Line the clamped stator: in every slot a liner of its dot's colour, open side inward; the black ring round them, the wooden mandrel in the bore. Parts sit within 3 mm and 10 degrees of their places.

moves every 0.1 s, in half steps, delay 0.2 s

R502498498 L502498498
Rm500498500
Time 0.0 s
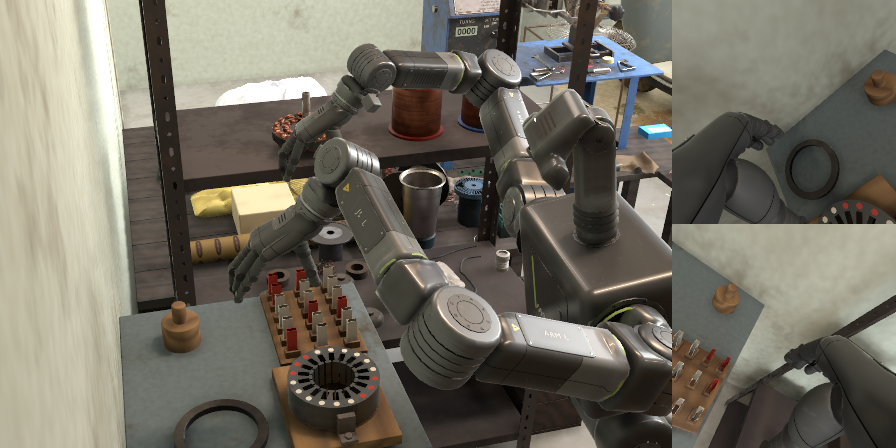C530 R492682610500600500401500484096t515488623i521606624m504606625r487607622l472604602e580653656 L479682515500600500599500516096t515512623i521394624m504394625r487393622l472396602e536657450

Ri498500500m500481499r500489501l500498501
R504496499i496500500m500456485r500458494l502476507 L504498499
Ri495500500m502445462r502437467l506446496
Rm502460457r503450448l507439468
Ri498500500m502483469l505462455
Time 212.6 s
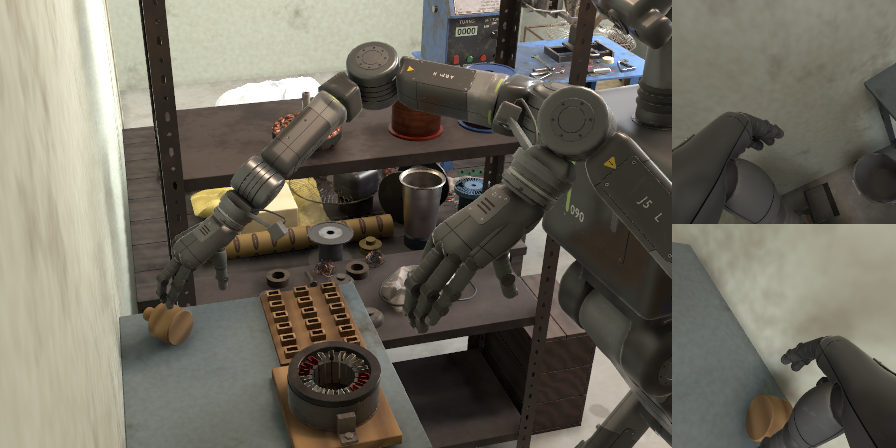C530 R439712554479598507423488437094t515492624i524601626m507601625r490540566l478539560e519636616 L536634438500600500594500534096t515512623i521394624m504394625r487393622l472396602e608626399

R459510526502474510500
R459512528500474510500
R469510526500480508500
R482506519501486504500
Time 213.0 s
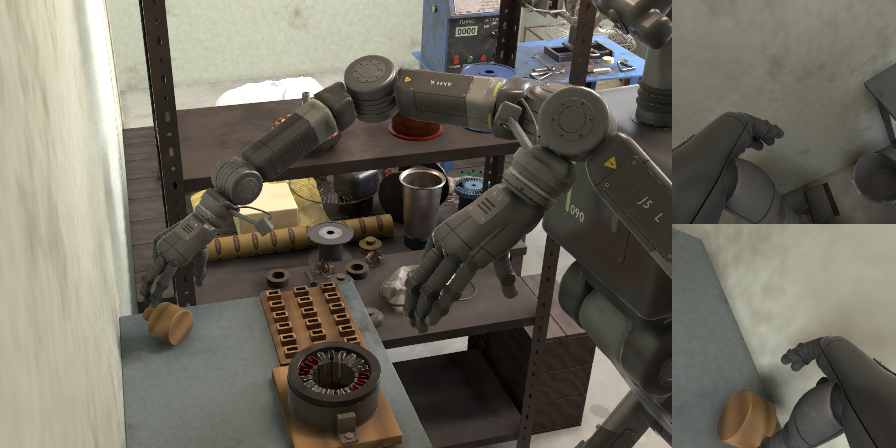C530 R429715559472596504437484424094t515492624i524601626m507601625r490540566l478539560e518642615 L536634438500600500594500534096t515512623i521394624m504394625r487393622l472396602e608626399

R493502506500492502500
R498500500500496502500
hold
R502496500
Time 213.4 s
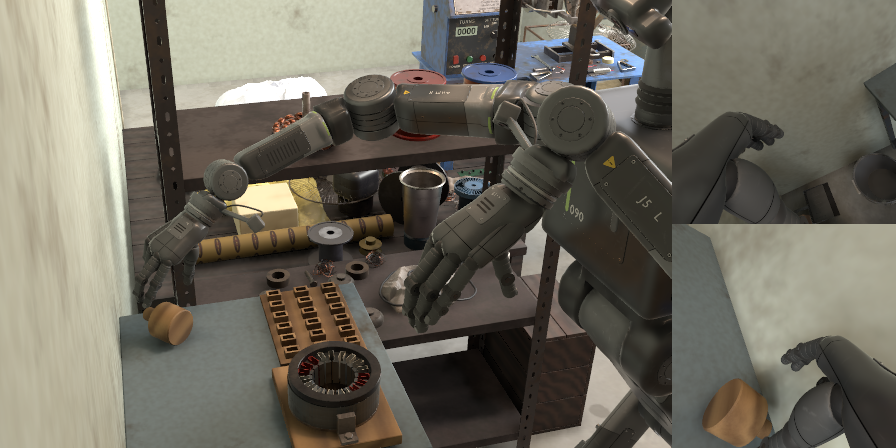C530 R425716562470595501444483419094t515492624i524601626m507601625r490540566l478539560e519651615 L536634438500600500594500534096t515512623i521394624m504394625r487393622l472396602e608626399

hold
R506502501
R510514500
R514532499
R514548497500498500500
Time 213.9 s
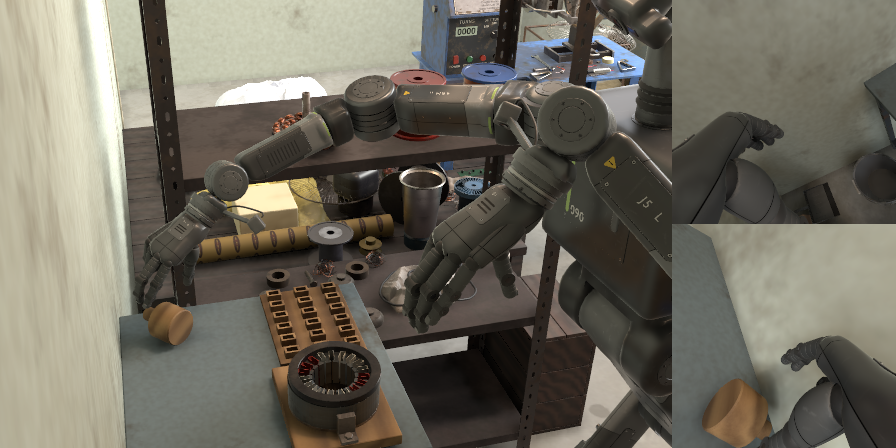C530 R426717562469595501444483419094t515492624i524601626m507601625r490540566l478539560e519651615 L536634438500600500594500534096t515512623i521394624m504394625r487393622l472396602e608626399

R510554498
R502552500
R496542499
R492532500500498500500
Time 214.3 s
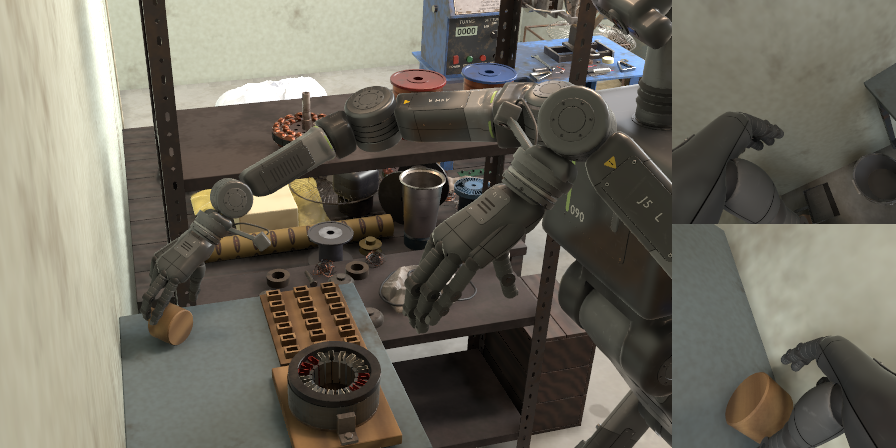C530 R427727562469595501445483419094t515492624i524601626m507601625r490540566l478539560e519656614 L536634438500600500594500534096t515512623i521394624m504394625r487393622l472396602e608626399

R494522499t500505500i500496500m500495500
R496516501t500510500i500490500m500489500
R500508500t500511500i500489500m500488500
Rt500510500i500490500m500489500
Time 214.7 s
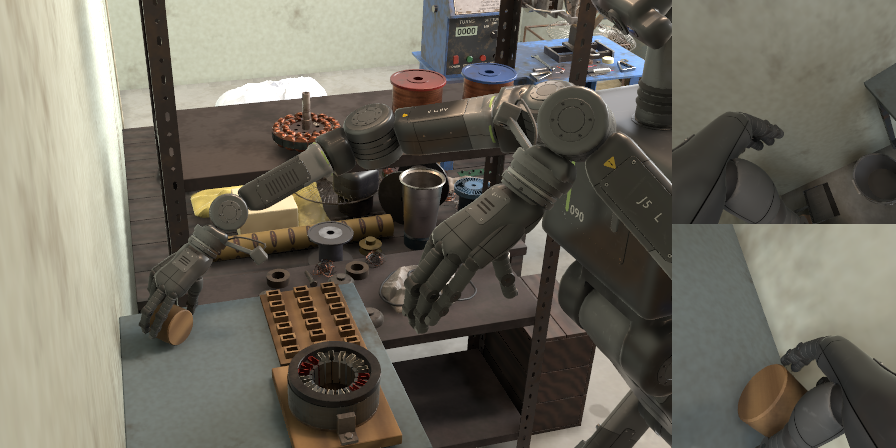C530 R426733562469595500445483418088t515495625i524598626m507598625r490540566l478539560e519663610 L536634438500600500594500534096t515512623i521394624m504394625r487393622l472396602e608626399

Rt500503500i500500499m500498500
Rt500511500i500496500m500495500r500500498l501501498
Rt501520499i499492500m500490499r500500497
Rt501526497i499487500m499486498r500500497l501500497
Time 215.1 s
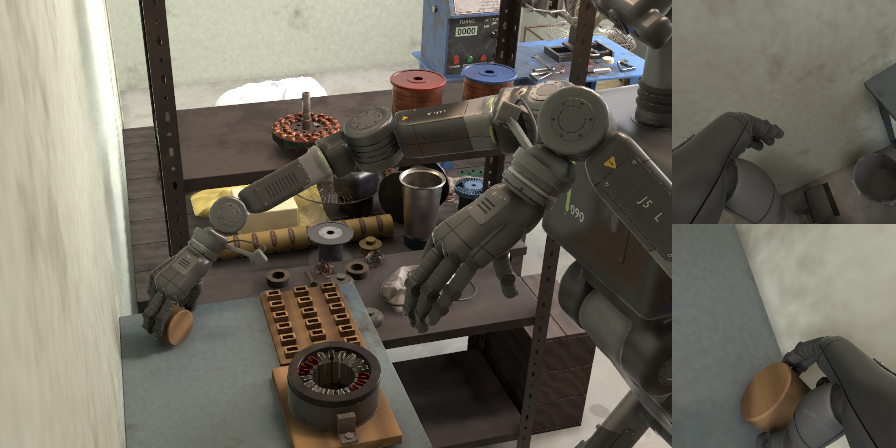C530 R426734562469595500445483418068t515505625i524589625m507588625r490540566l478539560e519664609 L536634438500600500594500534096t515512623i521394624m504394625r487393622l472396602e608626399

Rr500500497l501500497
Rt501526496i499487499m500484497r500500497
Ri499486499m500484497r500500497l500500498
Rr500500497l500500498
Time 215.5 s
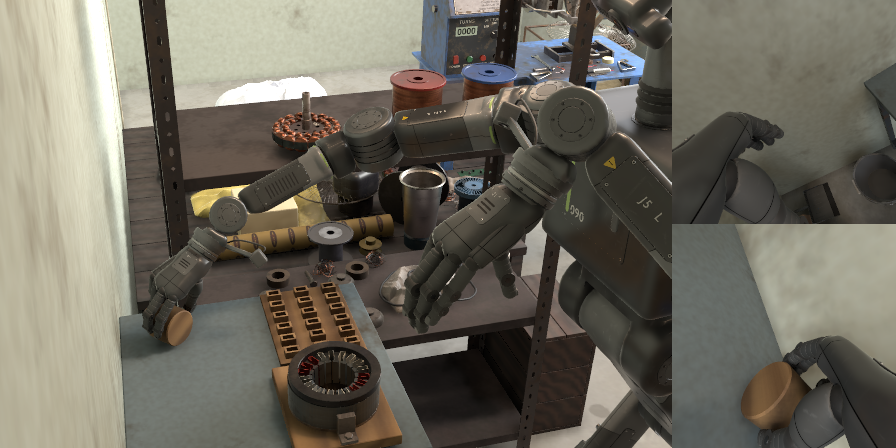C530 R426734562469595500445483418062t515509625i523586626m506587625r490540561l479539556e519664609 L536634438500600500594500534096t515512623i521394624m504394625r487393622l472396602e608626399

Rt501524497i499489500m500486498l500500498
Rt500519498i500491499m500489498r500501497l500501498
R502490500t500516499i500493500m500491499l500501498
R504482499500502500500t500514499i500494500
R510478491502510500500t500513499m500492499r499501499l500501499
R521480485504518499500l500501499e486434509
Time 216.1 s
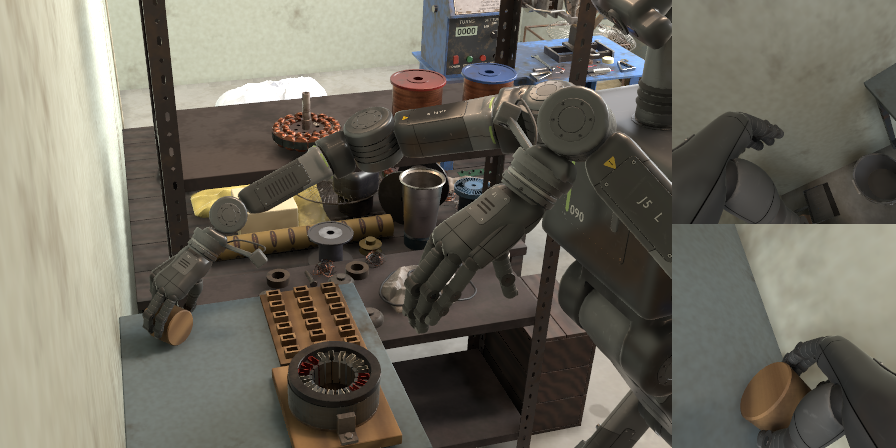C530 R426734562469595500445483418063t515508625i524586625m507586625r490541557l479540552e519664609 L536634438500600500594500534096t515512623i521394624m504394625r487393622l472396602e608626399

R525484482503522497500t500515499m500491499r500502499e483420498
R524490488503522497500e482426486
R521496491501518496500e484442477
R519498492501516496500e488454476
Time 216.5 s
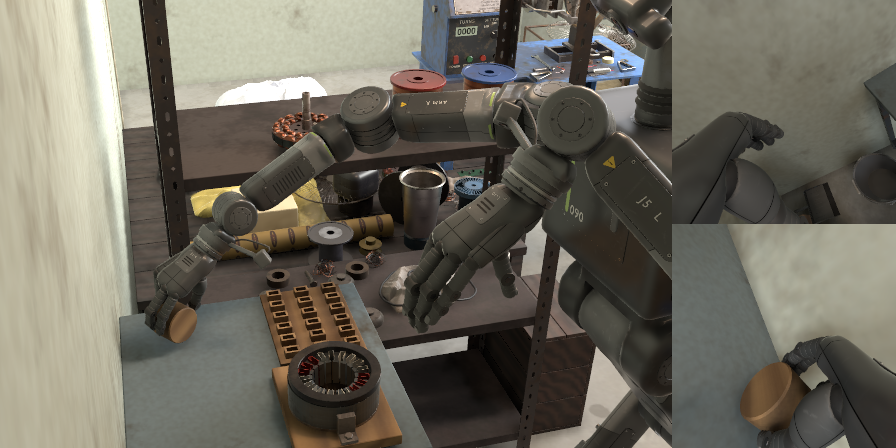C530 R428731560470595505438485423063t515508624i524586625m507586625r490542556l478541551e517653610 L536634438500600500594500534096t515512623i521394624m504394625r487393622l472396602e608626399

R517498494502516498500e491464479
R518498490502516498500e496488493
R516496490502518498500
R515496493502518498500
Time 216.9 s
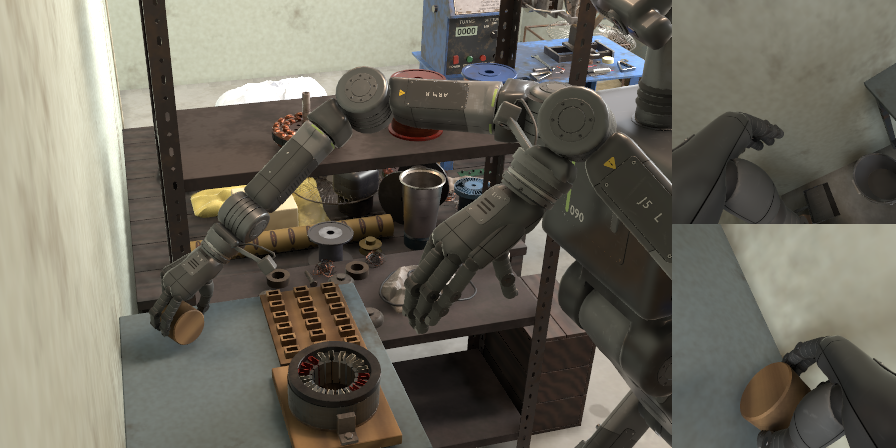C530 R432731558473596510429487431063t515508624i524586625m507586625r490543556l478541551e515643606 L536634438500600500594500534096t515512623i521394624m504394625r487393622l472396602e608626399

R515496493502516498500
R525498484503526495500
R539498475505544493500
R546496469505554493500
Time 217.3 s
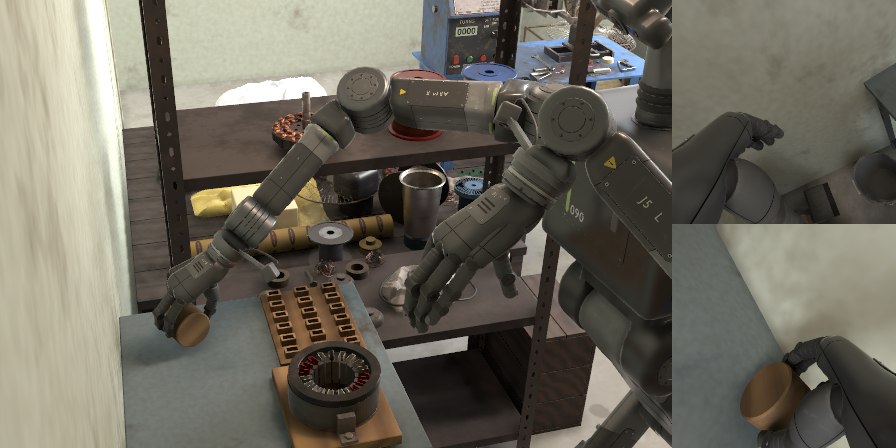C530 R434731557476596514421489439063t515508624i524586625m507586625r490543556l478541551e516645608 L536634438500600500594500534096t515512623i521394624m504394625r487393622l472396602e608626399

R548494468504556491500
R543498474504550491500e487498454
R536500477504542491500
R526506486503528493500
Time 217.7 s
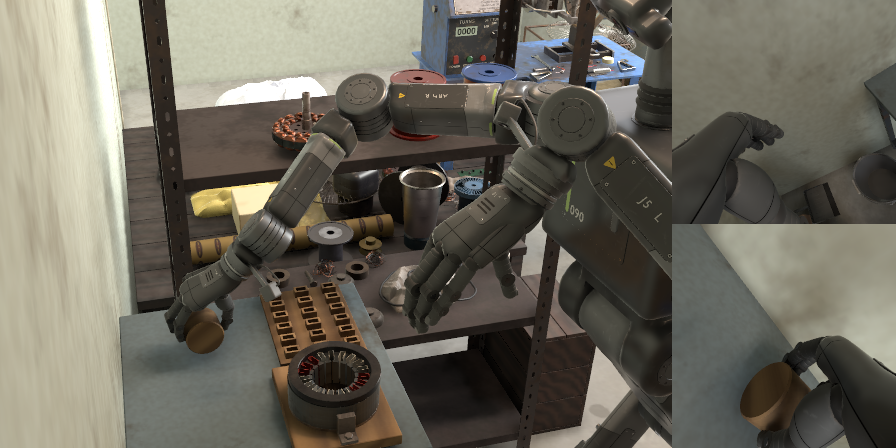C530 R443731552487597523405495468063t515508624i524586625m507586625r490543556l478541551e514647604 L536634438500600500594500534096t515512623i521394624m504394625r487393622l472396602e608626399

R517512492501514496500
R510514498
R504510499
R502506502500500500500
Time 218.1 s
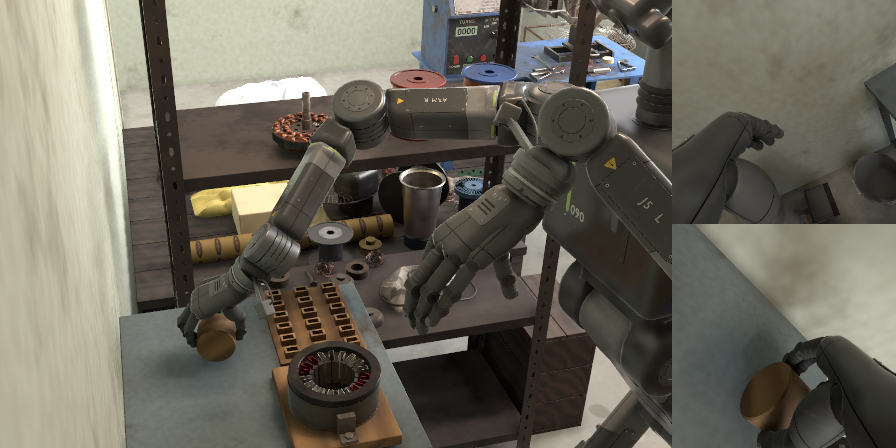C530 R448732548497597526401500489063t515508624i524586625m507586625r490543556l478541551e513647598 L536634437500600500594500534096t515512623i521394624m504394625r487393622l472396602e608626399

hold
hold
hold
hold
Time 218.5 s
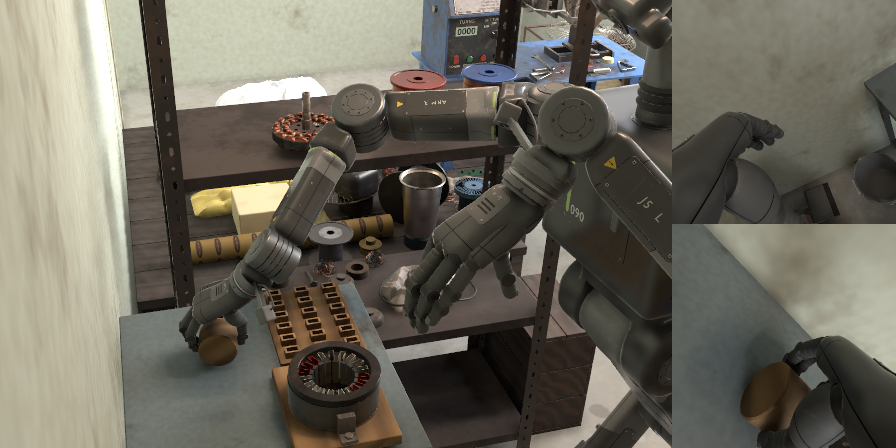C530 R449734548497597526401500489063t515508624i524586625m507586625r490543556l478541551e513649597 L536634438500600500594500534096t515512623i521394624m504394625r487393622l472396602e608626399

R500498502
R500500502
R500500502
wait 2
Rt500507500i500497500m500496500
Rt501500500i500500501m500499500
Rt500499500i500501500m500501500
Rt500499500i500502500m500502500
Rt500498500i500502500m500502500
Rt500498500i500503500m500503500
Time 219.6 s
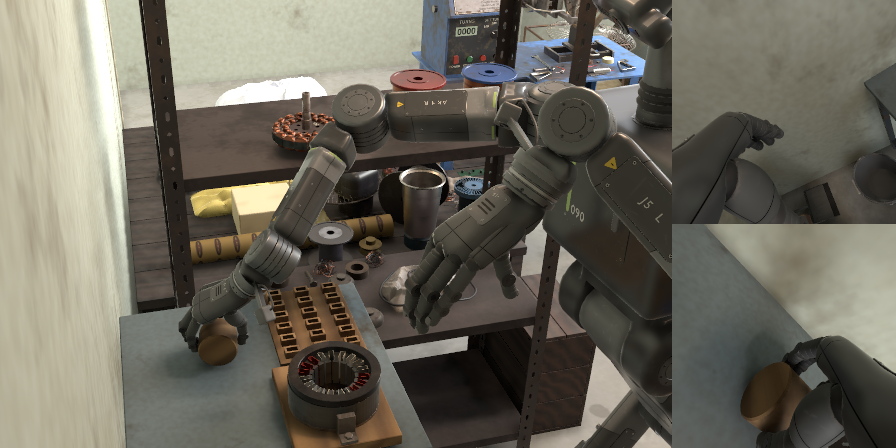C530 R449734548497597526401500489066t515506624i524587626m507587625r490543556l478541551e513649597 L536634438500600500594500534096t515512623i521394624m504394625r487393622l472396602e608626399

Rt500496500i500504500m500504500r500500503l500500502
Rr500499504l500499503 L502498502
Rr500498507l501498506
Rm499501500
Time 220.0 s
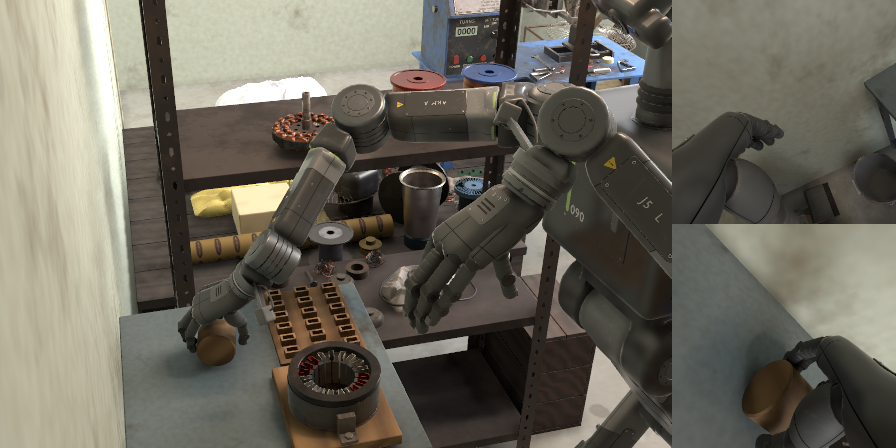C530 R449734548497597526401500489073t515503624i524591626m507591626r490542558l478541552e513649597 L536634438500600500594500534096t515512623i521394624m504394625r487393622l472396602e608626399

Rr499500503l500500503
Rr500500502l500500502
Rr500500502l500500502
hold
R501498506492500500500r500499502
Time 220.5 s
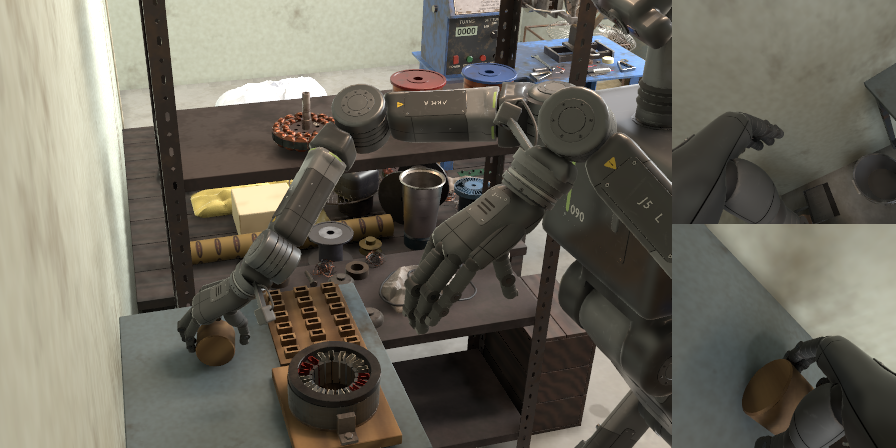C530 R449734548497597526401500489076t515501624i524592626m506592626r490541564l478540558e513649597 L536634438500600500594500534096t515512623i521394624m504394625r487393622l472396602e608626399

R499498515477500497500
R499496525460500497500
R499494531450500495500
R500496535445500494500e531506583
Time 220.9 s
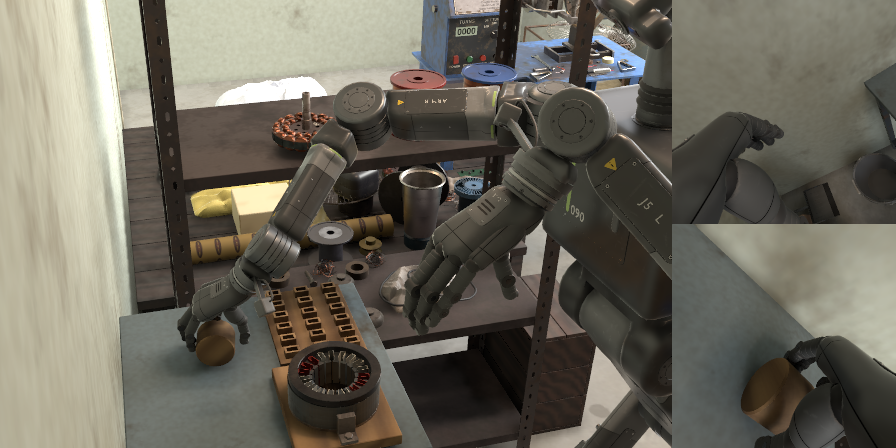C530 R448734549498599517401500489076t515501624i524592626m506593626r490540566l479540559e514649600 L536634437500600500594500534096t515512623i521394624m504394625r487393622l472396602e608626399

R498496535443500493500e531508573
R497496531445498494500e530508561
R498498527452500495500
R499498525456500496500
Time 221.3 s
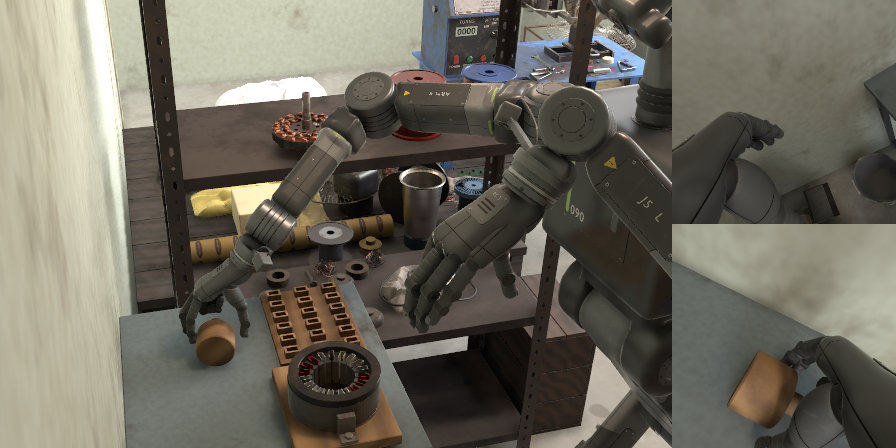C530 R448734554503598479401500489076t515501624i524592626m506593626r490540566l479540559e519650616 L536634438500600500594500534096t515512623i521394624m504394625r487393622l472396602e608626399

R499498523460500495500e524530532
R499498521462500496500e532554534
R498498519464500496500e540576530
R499498521465500498500
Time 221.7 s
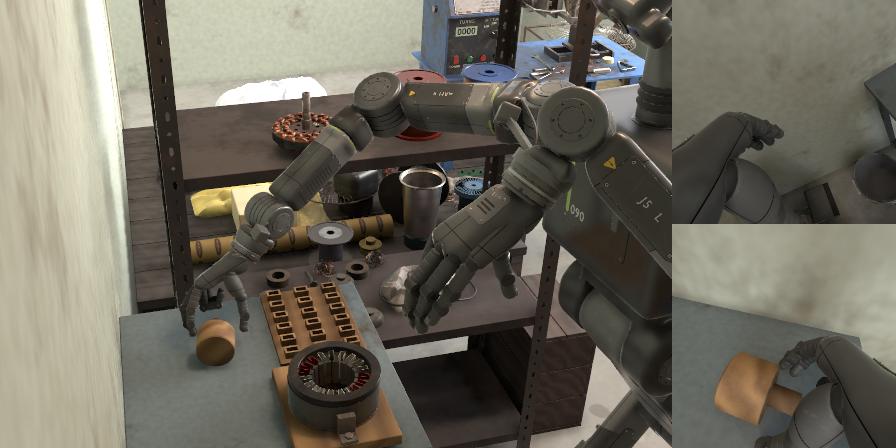C530 R448734558506587452401500488076t515501624i524592626m506593626r490540566l479540559e524653624 L536634438500600500594500534096t515512623i521394624m504394625r487393622l472396602e608626399

R501498520467500497500
R502498516473500498500
R501496506484498500500
hold
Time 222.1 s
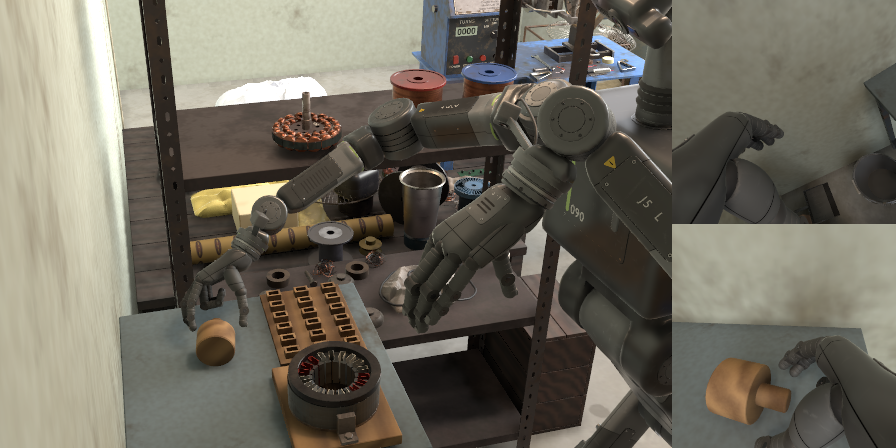C530 R447734561508574433401500489076t515501624i524592626m506593626r490540566l479540559e532668629 L536634438500600500594500534096t515512623i521394624m504394625r487393622l472396602e608626399

hold
hold
hold
hold
R503496497
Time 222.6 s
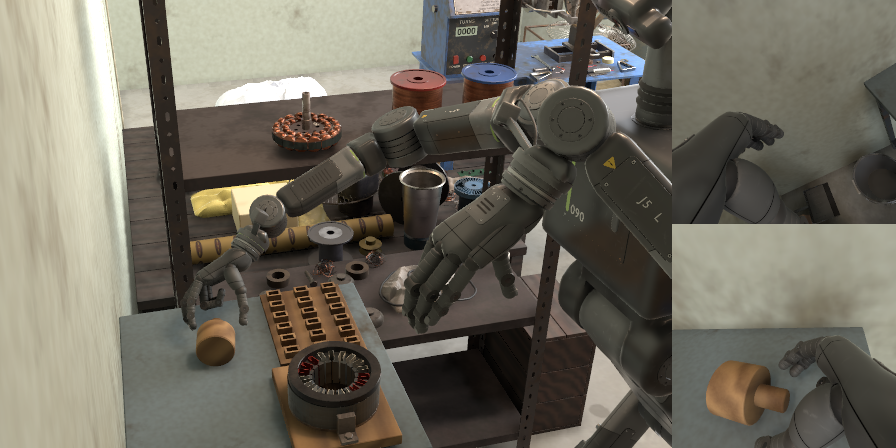C530 R447733562508571430401500488076t515501624i524592626m506593626r490540566l479540559e534672628 L536634438500600500594500534096t515512623i521394624m504394625r487393622l472396602e608626399

hold
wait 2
R498500498t500506500i500496500m500495500
R496504499500502500500t500511500i500490500m500489500
R496504499t500512500i500490500m500488500
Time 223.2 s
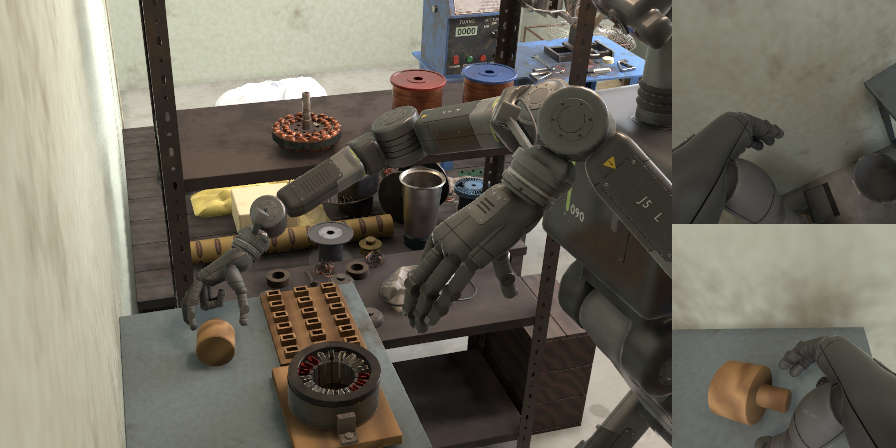C530 R447733561508571430401500488076t515501624i524592626m506593626r490540566l479540559e534672629 L536634438500600500594500534096t515512623i521394624m504394625r487393622l472396602e608626399

Rt500511500i500490500m500488500
Rt500510500i500489500m500488500
Rt500509500i500488500m500488500
Rt500509500i500487500m500487500
